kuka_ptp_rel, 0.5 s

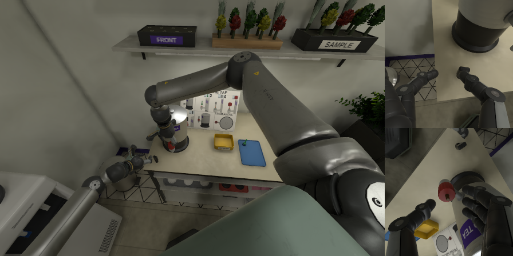R joints 99 19 -114 90 -70 -1 142, 584 -107 211, 15 -7 -99, 94 33 12, 46, tips 0 -33 145, 23 31 146, 0 31 146, -23 31 146. L joints 25 30 -47 92 -26 -30 136, 619 39 94, 58 -49 -65, -64 -77 1, 36, tips 0 27 145, 23 -102 129, 0 -26 146, -23 -102 129. Torso joints 857. Base. Head -25 47. Camera 128 -33 784, 62 -28 -73, -42 -91 0

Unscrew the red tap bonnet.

R: PTP_REL {A1 -4.07, A2 -0.30, A3 -1.50, A4 -2.21, A5 2.81, A6 -3.18, A7 -1.54}
R: GRIP(46.5)
L: GRIP(36.4)
